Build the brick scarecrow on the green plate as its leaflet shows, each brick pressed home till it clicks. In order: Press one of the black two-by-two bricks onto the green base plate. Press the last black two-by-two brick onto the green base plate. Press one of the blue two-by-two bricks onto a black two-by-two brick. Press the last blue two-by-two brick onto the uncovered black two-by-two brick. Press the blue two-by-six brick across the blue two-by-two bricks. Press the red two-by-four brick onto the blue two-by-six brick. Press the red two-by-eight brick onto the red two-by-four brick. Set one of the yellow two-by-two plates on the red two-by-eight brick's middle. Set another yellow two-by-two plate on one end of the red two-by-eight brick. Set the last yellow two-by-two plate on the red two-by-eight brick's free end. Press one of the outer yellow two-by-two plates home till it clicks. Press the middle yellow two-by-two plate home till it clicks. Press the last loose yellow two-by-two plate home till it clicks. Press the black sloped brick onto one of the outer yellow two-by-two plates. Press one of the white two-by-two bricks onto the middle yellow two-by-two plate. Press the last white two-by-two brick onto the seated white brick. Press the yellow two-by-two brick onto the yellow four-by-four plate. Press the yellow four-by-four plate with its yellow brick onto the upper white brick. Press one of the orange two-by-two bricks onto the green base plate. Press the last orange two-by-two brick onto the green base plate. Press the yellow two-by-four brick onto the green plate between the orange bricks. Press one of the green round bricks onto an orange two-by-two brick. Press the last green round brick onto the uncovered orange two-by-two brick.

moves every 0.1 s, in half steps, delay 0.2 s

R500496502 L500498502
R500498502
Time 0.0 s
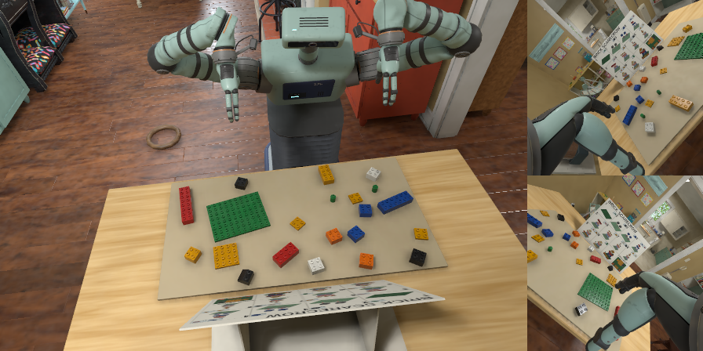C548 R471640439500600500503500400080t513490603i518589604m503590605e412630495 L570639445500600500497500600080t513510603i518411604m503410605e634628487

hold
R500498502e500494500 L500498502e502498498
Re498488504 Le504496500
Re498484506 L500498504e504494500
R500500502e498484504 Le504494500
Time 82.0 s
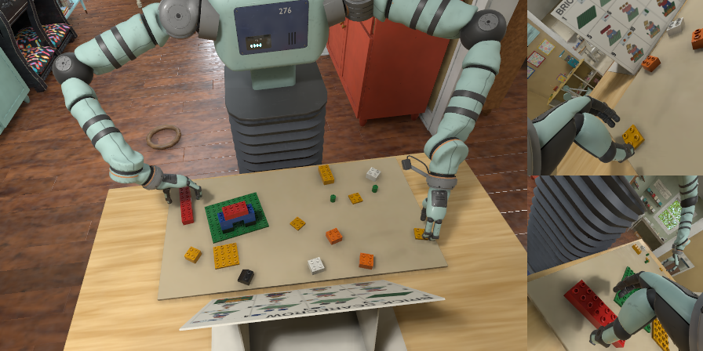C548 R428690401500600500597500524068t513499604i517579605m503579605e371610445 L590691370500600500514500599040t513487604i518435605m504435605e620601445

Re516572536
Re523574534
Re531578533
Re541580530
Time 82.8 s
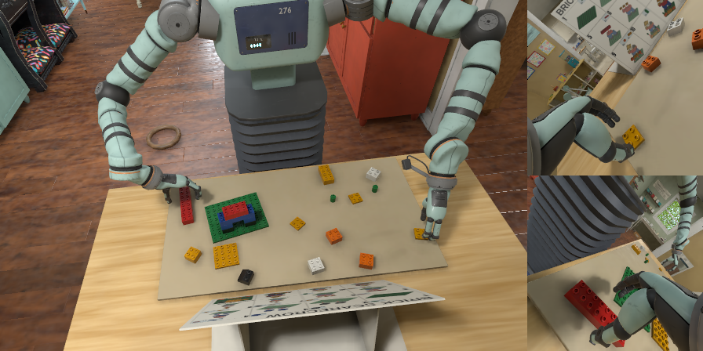C548 R428690401501600500597499523068t513499604i517579605m503580605e381641461 L590691370500600500514500599040t513487604i518435605m504435605e620601445

R500500500t500501500i500499500m501499500e508506499
R500516502t500507500i500493500m501493500
R502530502t500512500i500488500m500488500
R502526502t500512500i500487500m500488500
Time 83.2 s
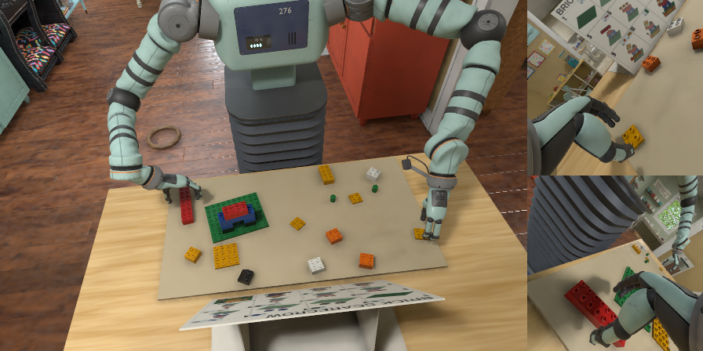C548 R428690401500600500597500523068t513499604i517579605m503580605e385646462 L590691370499600500514500599040t513487604i518435605m504435605e620601444

R500516502t500512500i500488500m500488500
R500506502t500511500i500488500m500488500
R500500502t500510500i500490500m500489500
Rt500508500i500495500m500495500
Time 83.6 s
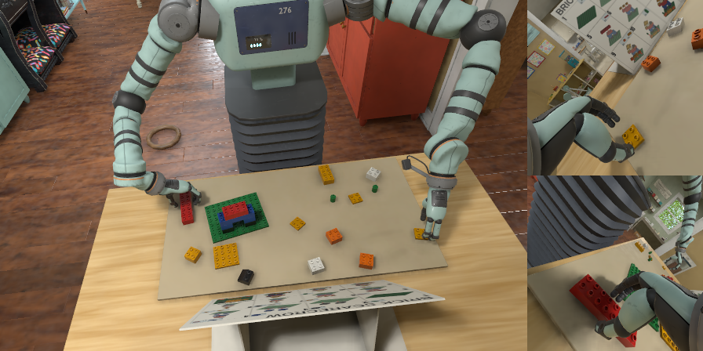C548 R428696401500600500597500524040t513512605i517565605m503565605e387648463 L590691370500600500514500599040t513487604i518435605m504435605e620601444

R500494500t500503499i500497499m500499499
R500474500500504500500t501515496i500490497m500496498
R502456498500510500500t502526491i500483494m500492497
R505458492500522500500t503528490i499482494m500491497
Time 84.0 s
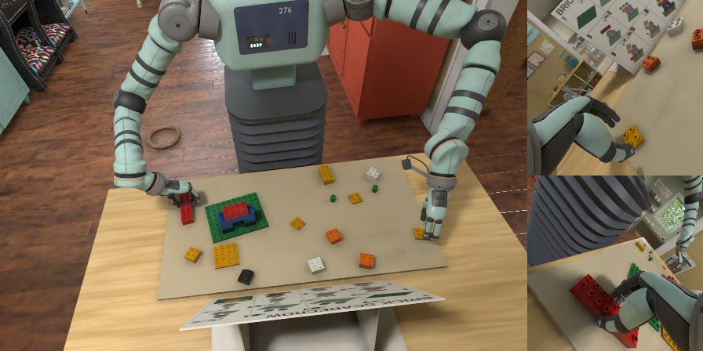C548 R428696401500600500597500524028t513517605i517558606m503559605e387648462 L590691370499600500514500599040t513487604i518435605m504435605e620601444

R507468487500532500500t503529489i499480493m500489496
R512478485500536498500t503528490e507510511
R514482485500538498500m501489497
R518480486500538500500
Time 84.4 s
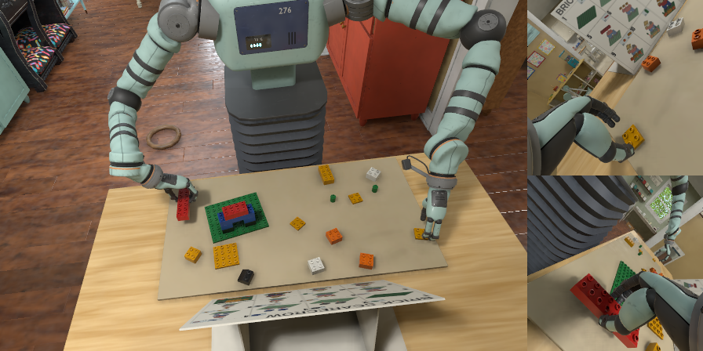C548 R429689400500600500599500511026t513520604i517558605m503558605e384646463 L590691370500600500514500599040t513487604i518435605m504435605e620601444

R522480484498536500500t502527491i500481494m501490497
R526478484498536500500t502525491i500482494
R530474485500538500500t502524492i499483495m500491497e514514499
R536470484500538500500t502523493i498485495m500492497e519514494
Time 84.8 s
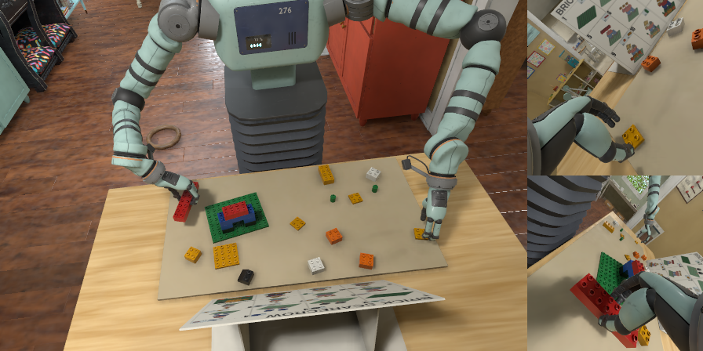C548 R433684395500600500598500479026t513519604i518557605m504558605e386648466 L590691370500600500514500599040t513487604i518435605m504435605e620601444

R544466484498536500500t502522493e519512488
R550462485498536500500t502521494i500486496e520512480
R554462483500538498500m500493498e525514470
R556462484500538498500e532516465
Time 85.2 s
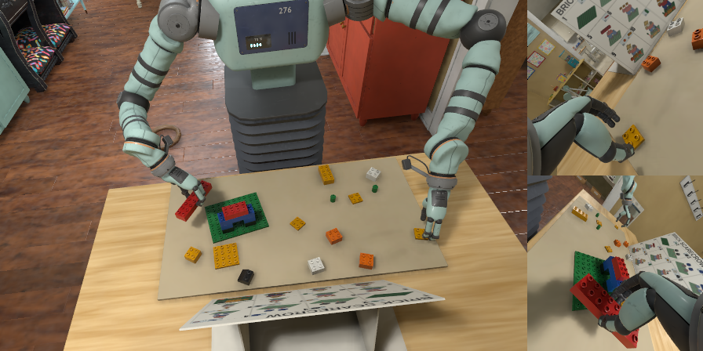C548 R441678391500600500588500452026t513519604i517557605m504558605e389651464 L590691370500600500514500599040t513487604i518435605m504435605e620601444

R556466484498538500500t501521494
R552472485498538500500
R548478487500536500500
R543486488500536500500
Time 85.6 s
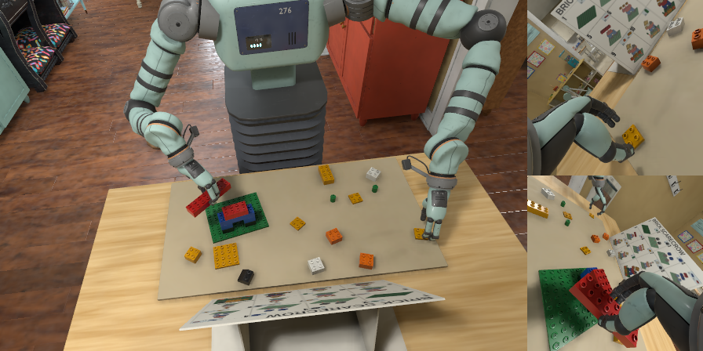C548 R454671387500600500570500428026t513519604i518557605m503558605e396654457 L590691370500600500514500599040t513487604i518435605m504435605e620601444

R537494488498538498500t502522493i499485495m500492497
R533502489498536498500
R531506491500532500500t502523493i499484495
R521518494500522500500t502525492i499483495m500491497
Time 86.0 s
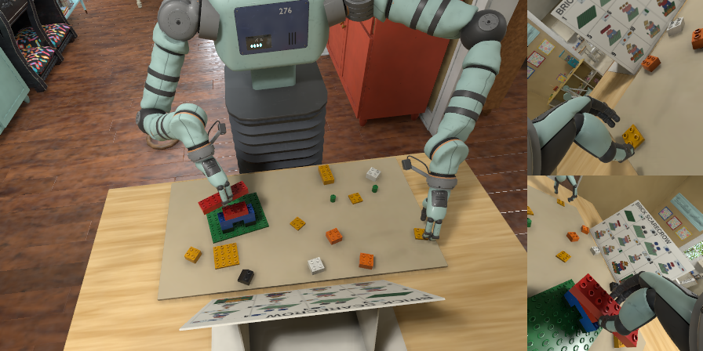C548 R464668384500600500546500411026t513519604i518557605m503558605e406658451 L590691370500600500514500599040t513487604i518435605m504435605e620601445

R508526499500510500500t503526491i499483494
R500518502
hold
R498498502t502525492
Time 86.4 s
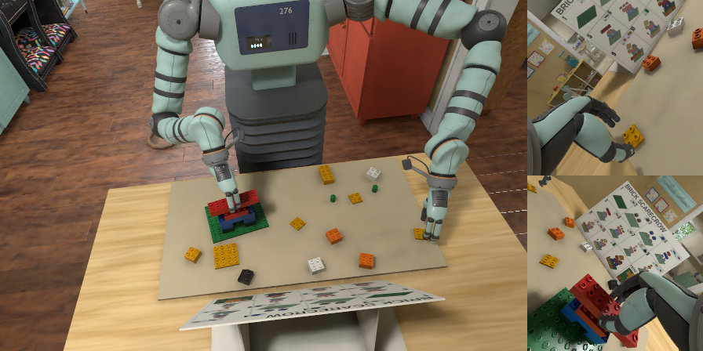C548 R469673382500600500530500405026t513519604i518557605m503558605e414661451 L590691370499600500514500599040t513487604i518435605m504435605e620601445

hold
Rt502524493i499484495
Rt502523493i499485495m501492497
Rt502522493
Rt502521494i499486496
R500498502m500493498
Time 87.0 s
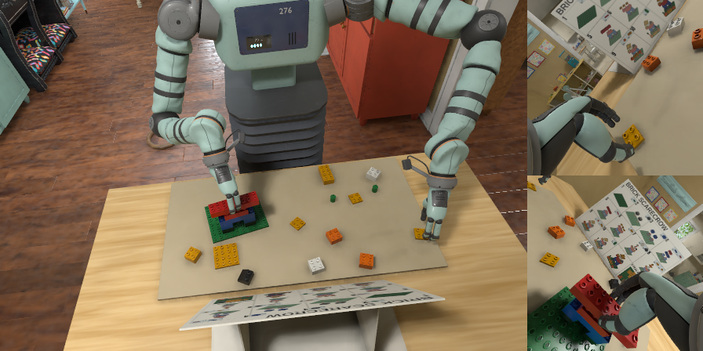C548 R469673382500600500530500405026t513519604i518557605m504557605e413661451 L590691370499600500514500599040t513487604i518435605m504435605e620601445

R498502502
R498506502498500500500
R498504500
R498500500
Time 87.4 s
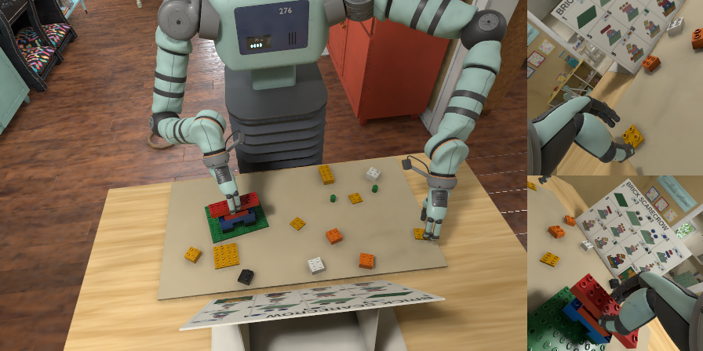C548 R469674382500600500530500405026t514519604i518557605m504558605e413661451 L590691370499600500514500599040t513487604i518435605m504435605e620601445

R500498502t502523493i499485495m500492497
R502498504
R500498504t502524493i500484495
R496498504
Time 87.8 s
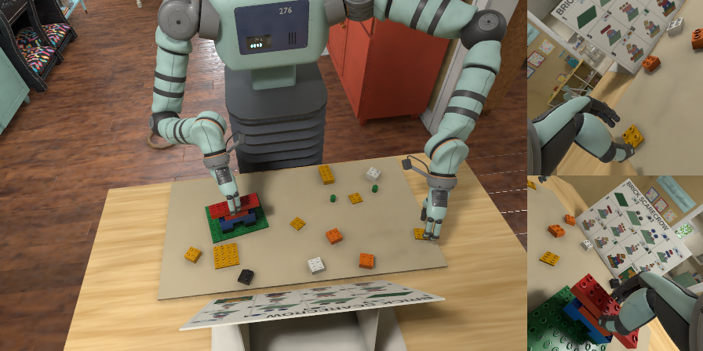C548 R469675382500600500530499405026t513519604i517557605m503558605e413661452 L590691370499600500514500599040t513487604i518435605m504435605e620601445

Rt502524492m501491497
R496498500
R498500500
R500504502
